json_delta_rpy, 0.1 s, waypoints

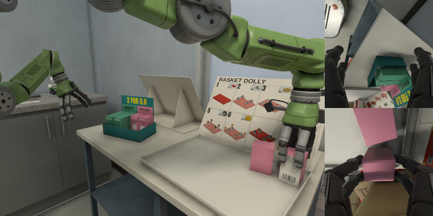R 619 -494 79, 0 0 -100, 100 -1 0, 51, tips 18 -34 146, 18 34 146, -18 34 146, -18 -34 146. L 337 299 115, 33 -17 -93, 82 55 19, 126, tips 19 74 147, 18 -74 146, -18 -74 146, -18 74 147. Base. Camera 51 -587 320, 66 72 -23, 73 -68 -1

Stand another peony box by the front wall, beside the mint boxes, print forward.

{"right": {"position": {"x": -0.2, "y": 0.1, "z": 9.5}, "rotation": {"roll": -0.3, "pitch": -0.1, "yaw": 0.1}, "grip": 0.29, "thumb": {"thumb_x": 0.0, "thumb_y": 9.0, "thumb_z": -1.6}, "index": {"index_x": 0.0, "index_y": -12.8, "index_z": -2.5}, "middle": {"middle_x": 0.0, "middle_y": -12.7, "middle_z": -2.5}, "ring": {"ring_x": 0.0, "ring_y": 12.7, "ring_z": -2.6}}, "left": {"position": {"x": 0.1, "y": 0.7, "z": -0.3}, "thumb": {"thumb_x": -0.7, "thumb_y": 0.4, "thumb_z": -0.6}, "index": {"index_x": 0.0, "index_y": -0.5, "index_z": 0.7}, "middle": {"middle_x": 0.0, "middle_y": -0.1, "middle_z": -0.1}, "ring": {"ring_x": 0.0, "ring_y": 0.1, "ring_z": -0.1}}, "base": {"forward": -0.9, "left": 0.5, "turn_left": 0.0}}
